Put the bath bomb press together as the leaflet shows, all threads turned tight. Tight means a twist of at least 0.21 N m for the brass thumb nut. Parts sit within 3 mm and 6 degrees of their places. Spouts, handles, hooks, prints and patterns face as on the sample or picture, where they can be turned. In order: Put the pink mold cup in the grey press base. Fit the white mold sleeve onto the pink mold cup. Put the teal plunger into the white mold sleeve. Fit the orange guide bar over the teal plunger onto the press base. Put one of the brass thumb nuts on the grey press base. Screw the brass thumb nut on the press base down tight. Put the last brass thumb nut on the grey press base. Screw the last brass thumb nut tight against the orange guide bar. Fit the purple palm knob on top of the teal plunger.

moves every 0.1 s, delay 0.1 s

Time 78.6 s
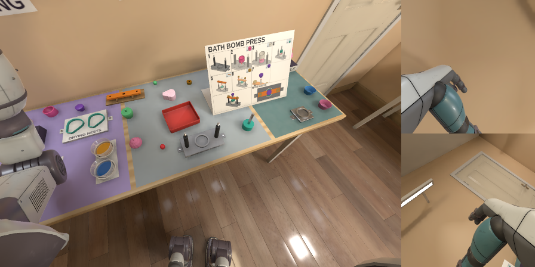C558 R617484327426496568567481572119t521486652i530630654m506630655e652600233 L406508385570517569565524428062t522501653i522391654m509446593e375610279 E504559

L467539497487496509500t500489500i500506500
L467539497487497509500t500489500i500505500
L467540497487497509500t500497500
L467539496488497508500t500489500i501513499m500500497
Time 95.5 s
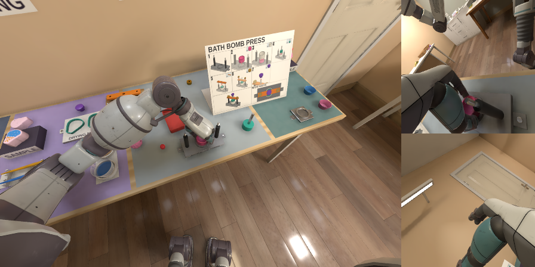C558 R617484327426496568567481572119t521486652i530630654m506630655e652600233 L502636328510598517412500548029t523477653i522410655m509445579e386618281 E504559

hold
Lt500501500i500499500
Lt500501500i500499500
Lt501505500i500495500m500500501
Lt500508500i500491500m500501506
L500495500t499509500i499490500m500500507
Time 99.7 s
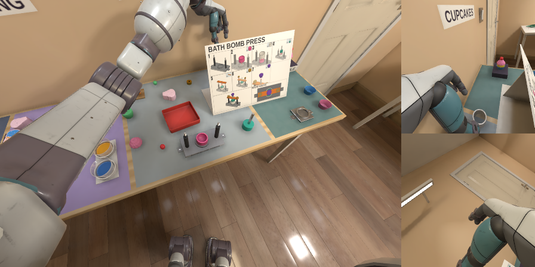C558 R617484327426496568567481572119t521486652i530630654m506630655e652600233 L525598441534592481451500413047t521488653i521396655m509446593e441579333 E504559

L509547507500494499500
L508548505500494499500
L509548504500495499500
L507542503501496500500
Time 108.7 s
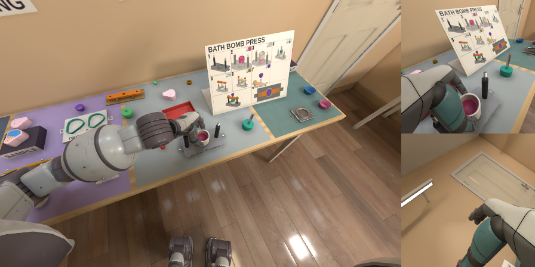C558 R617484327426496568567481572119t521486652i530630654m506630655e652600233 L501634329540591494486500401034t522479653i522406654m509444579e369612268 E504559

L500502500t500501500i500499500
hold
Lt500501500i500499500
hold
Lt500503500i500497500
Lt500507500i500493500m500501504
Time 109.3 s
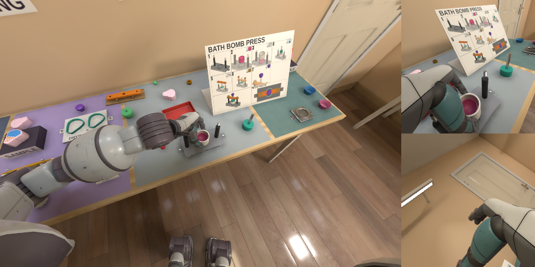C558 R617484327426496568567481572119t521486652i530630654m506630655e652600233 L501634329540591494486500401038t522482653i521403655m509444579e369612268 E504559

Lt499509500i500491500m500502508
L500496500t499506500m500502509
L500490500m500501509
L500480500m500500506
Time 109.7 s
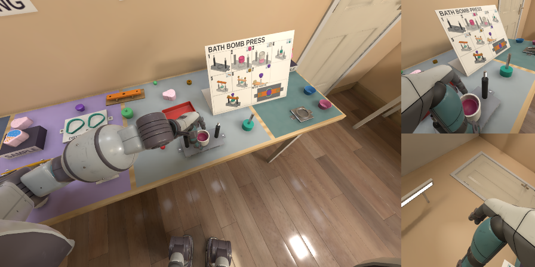C558 R617484327426496568567481572119t521486652i530630654m506630655e652600233 L501632329540591494486500401049t521489653i521394655m509446588e369612268 E504559

L500472501t500497500i500502500m500499505
L501466505499502499500t500493500i500505500e502488522
L505463511499504499500t500490500i500508500e505486528
L515462515498509498500t500489500i500510500e513486535
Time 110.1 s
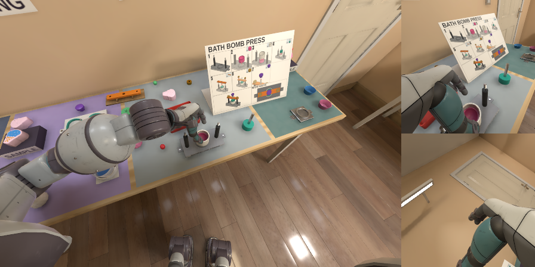C558 R617484327426496568567481572119t521486652i530630654m506630655e652600233 L502619331541591493484499401041t521484653i521399655m509445593e371608277 E504559

L528463516497514497500t500490500i500511500e522488540
L538470515497516496500t500491500i501511500
L545479512497517495500t500491500i501507500
L549490512496518495500t500498500i501505500
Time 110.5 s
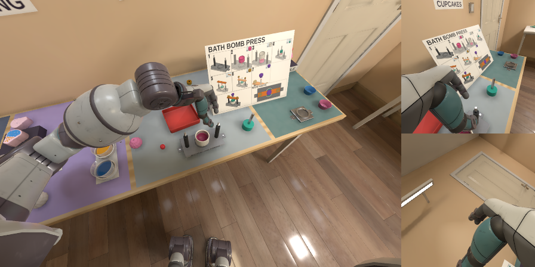C558 R617484327426496568567481572119t521486652i530630654m506630655e652600233 L517606336542588480463497407023t521472653i522412655m509445593e382605293 E504559

L550497515497518494500t500497500i500504500
L550505520497517493500t500499500m500500499
L549512523497516493500t501494499i501507499m500500498
L547518526497516493500t500498500i500501500m500501500
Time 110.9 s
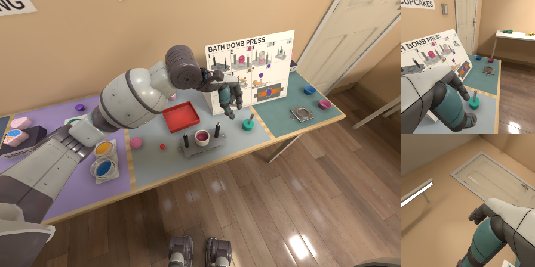C558 R617484327427496568567481572119t521486652i530630654m506630655e652600233 L537607343542584465440496420018t521469653i523416655m509445592e399607304 E504559

L543523526498515493500m500500501
L533525521498513494500
L522523515499510495500
L510515508500505497500
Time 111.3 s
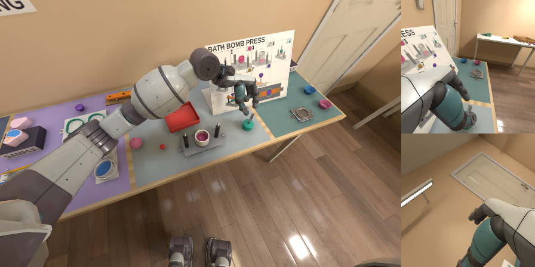C558 R617484327427496568567481572119t521486652i530630654m506630655e652600233 L551616352540579454425499434017t521468653i523416655m509445593e413609309 E504559

hold
hold
hold
hold
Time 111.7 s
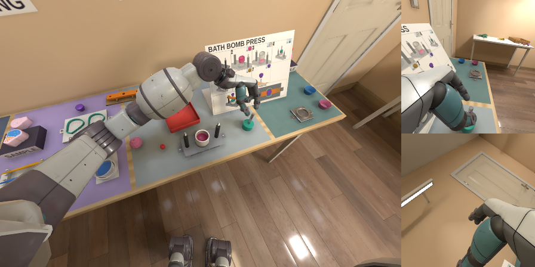C558 R617484327426496568567481572119t521486652i530630654m506630655e652600233 L552617352541579454425500434017t521468653i523416655m509445593e415610309 E504559

hold
L501507499
L502513497
L503516496
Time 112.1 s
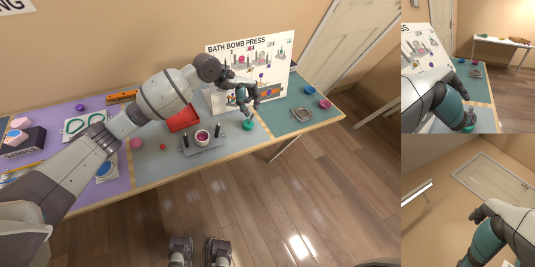C558 R617484327426496568567481572119t521486652i530630654m506630655e652600233 L553620352541579454425500434017t521468653i523416655m509445593e415611308 E504559

L503515497t500498500i500502500
L503515497t500494500i501505500
L502514497e499503497
L501509498t500495500i501505500
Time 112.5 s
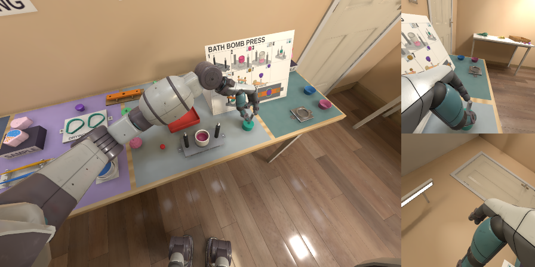C558 R617484327426496568567481572119t521486652i530630654m506630655e652600233 L554626350541579454425500434011t521464653i523420655m509445593e415614306 E504559

Lt500495500i500505500
Lt500498499i500502499m500500499
Lt500494498i500506498m500500497
Lt500498500i500502500m499500500
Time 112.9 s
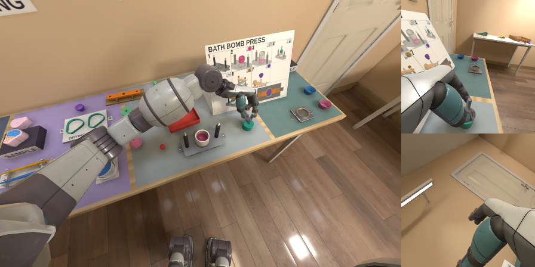C558 R617484327426496568567481572119t521486652i530630654m506630655e652600233 L554627350541579454425500434004t522459653i524424654m509445592e415614305 E504559

Lt500498501
Lt500499501i500501501
Lt500496500i501504500
Lt500495500
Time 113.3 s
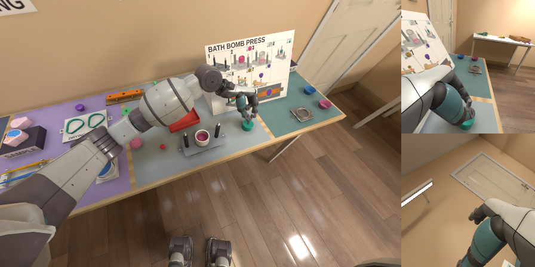C558 R617484327426496568567481572119t521486652i530630654m506630655e652600233 L554627350541579454425500434001t522457653i524426655m508445593e415614305 E504559

Lt500499500i500501500
Lt500494498i500505498m501500498
Lt501489496i501510496m501501496
Lt501486495i502514495
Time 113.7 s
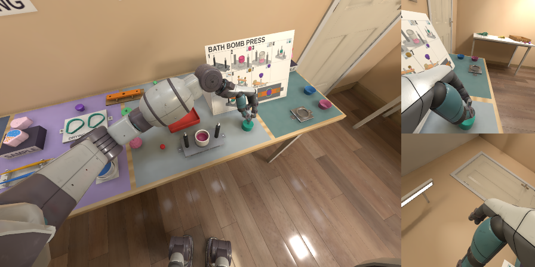C558 R617484327426496568567481572119t521486652i530630654m506630655e652600233 L554627350541579454425500434000t521455653i524428655m509445591e415614305 E504559

L500498500i502513496m500500496
L500492500m500500496
L500485500t502488496m500500496
L500482500m500500496
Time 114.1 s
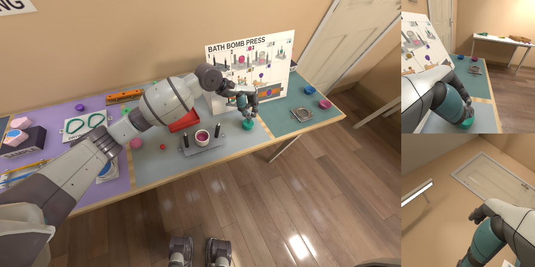C558 R617484327426496568567481572119t521486652i530630654m506630655e652600233 L554624350541579454425500434000t521454653i524428655m509446586e415613306 E504559

L500483500
L500489500m500500496
hold
Lt503488496m500500496
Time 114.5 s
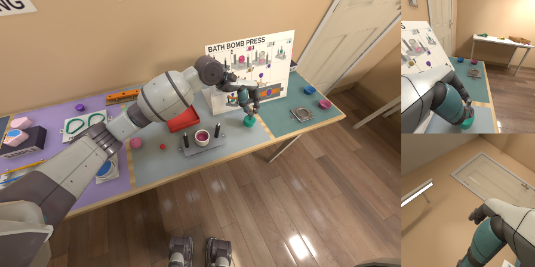C558 R617484327426496568567481572119t521486652i530630654m506630655e652600233 L554619350541579454425500434000t521454653i524428655m509446582e415611308 E504559

hold
L498498500
L488491500m500499499
L476482501500499500500
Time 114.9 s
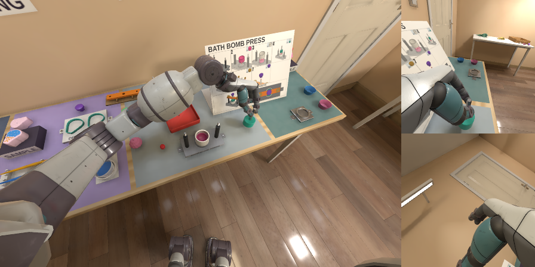C558 R617484327426496568567481572119t521486652i530630654m506630655e652600233 L552618350541579454425500434000t521454653i524428655m509445579e413611308 E504559

L463475502501497500500
L456471501501496500500
L453471500501495499500
L452472499501495499500
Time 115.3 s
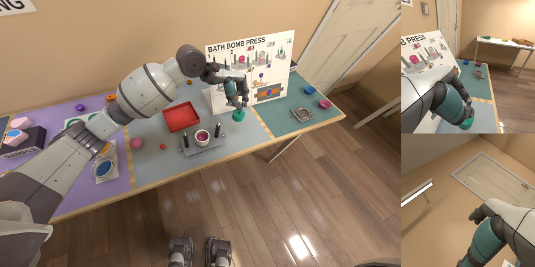C558 R617484327426496568567481572119t521486652i530630654m506630655e652600233 L535607351544579458429502430000t521454653i524428655m509445579e399606304 E504559

L451474496501494500500
L451475493501494500500e455482481
L451479488500495500500e454482477
L452485481499496500500e455484473
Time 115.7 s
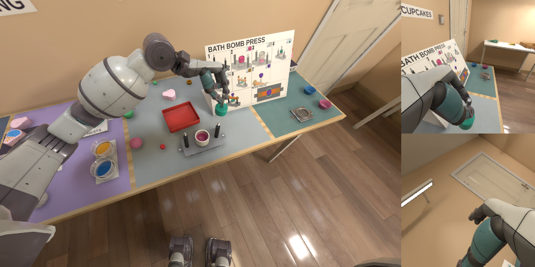C558 R617484327426496568567481572119t521486652i530630654m506630655e652601233 L515597348548580463435504424000t521454653i524428655m509445579e380600296 E504559

L459498472498497500500e458490467
L469511465497499500500e463494464
L482524462497500501500
L493531465
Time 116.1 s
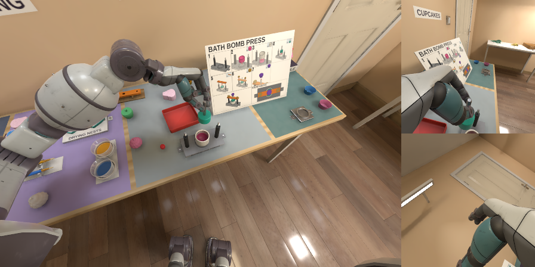C558 R617484327426496568567481572119t521486652i530630654m506630655e652600233 L502600335549579463438501422000t521454653i524428655m509445579e365597281 E504559

L500528477498501501500
L501521490
L501511499
hold
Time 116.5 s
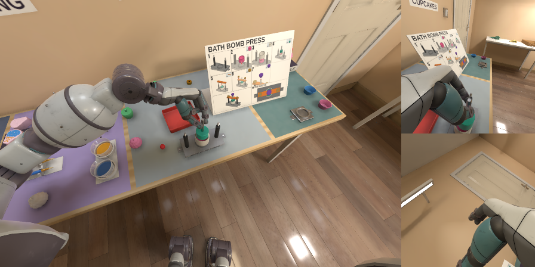C558 R617484327426496568567481572119t521486652i530630654m506630655e652600233 L501609328548579461437500422000t521454653i524428655m509445579e362599275 E504559

hold
hold
L500503501501500499500
L500506502
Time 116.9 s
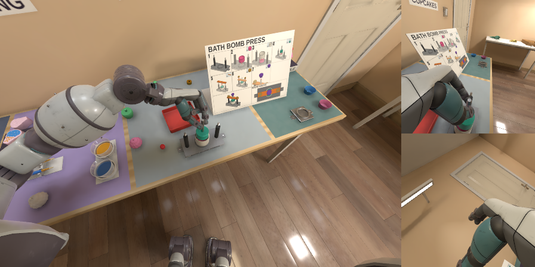C558 R617484327426496568567481572119t521486652i530630654m506630655e652600233 L501609329548579462437500422000t521454653i524428655m509445579e362600275 E504559

L500507502
L500506501
L500506500t504488497
L500507499
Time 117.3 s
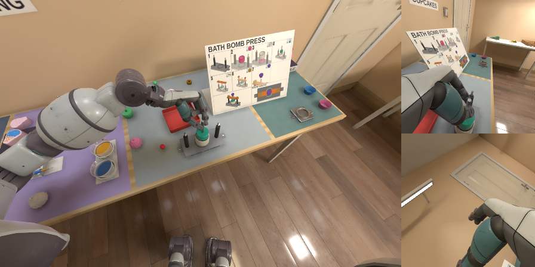C558 R617484327426496568567481572119t521486652i530630654m506630655e652600233 L501612329548579462437501422000t521455653i524428655m509445579e363601274 E504559

L500508500
L500509500
hold
L500502500
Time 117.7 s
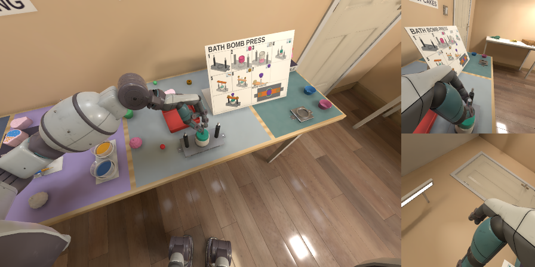C558 R617484327426496568567481572119t521486652i530630654m506630655e652600233 L502615329548579462437501422000t522455653i524428655m509445579e363602273 E504559

hold
hold
L500501500t501494498i501506498
Lt499500500i500501500
L500501500t500501500i500499500
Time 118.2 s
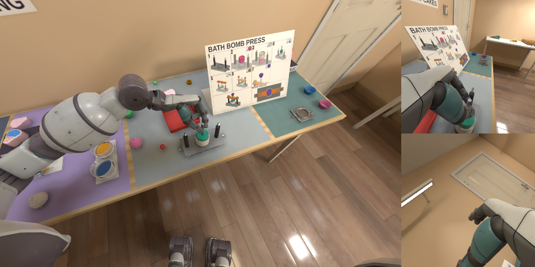C558 R617484327426496568567481572119t521486652i530630654m506630655e652600233 L502616329548579462437501422000t522456653i524428655m509445579e363602272 E504559

hold
Lt501501500i500499500
Li500499500
Lt500505500i499495500m500500501
Lt500509500i499491500m500500502
L500497500t499512500i498489500m500501509
L500492500i499492500m500501506
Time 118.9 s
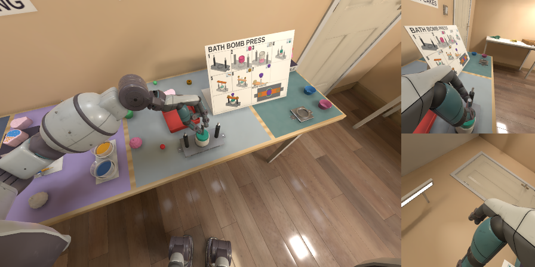C558 R617484327426496568567481572119t521486652i530630654m506630655e652600233 L502616329548579462437501422010t522463653i523420655m509445580e363602273 E504559

L499484500m500503506
L500477500i500499500m500502505
L500472500
L500470499
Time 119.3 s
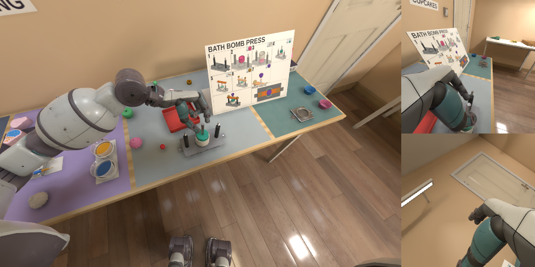C558 R617484327426496568567481572119t521486652i530630654m506630655e652600233 L501608329548579462437501422018t521470653i522414655m509448589e363599276 E504559

L500471500m500499502
L500475500
L500485500
Lm499499502
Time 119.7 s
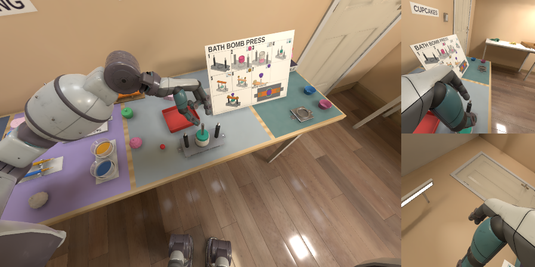C558 R617484327426496568567481572119t521486652i530630654m506630655e652600233 L501597329548579462437501422019t521470653i523414655m509447591e363596280 E504559

L500500500
Lm500499501
B500500501
B498501509
B495503524
